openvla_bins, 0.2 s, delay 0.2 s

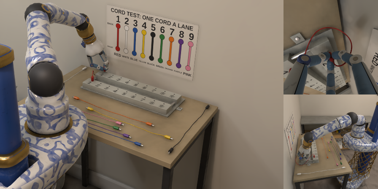R -178 -128 2000, 36 77 52, 92 -40 -4, 7, tips 0 -10 144, 10 6 145, -11 6 144. Base. Camera 940, 5 -87 -49

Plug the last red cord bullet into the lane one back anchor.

127 133 130 128 128 128 9 128 128 128 128 128 128 128 128 128 128 128 128
